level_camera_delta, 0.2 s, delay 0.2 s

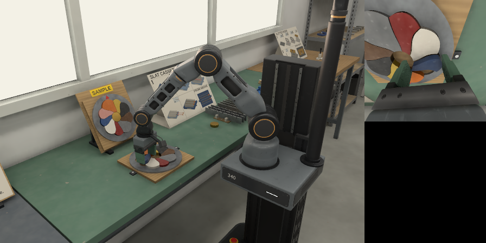R -163 706 1157, -1 100 0, -50 0 -86, 69. Base. Camera 755, -1 43 90, 100 2 0

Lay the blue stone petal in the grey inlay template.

R502506500500499500482 B500500500
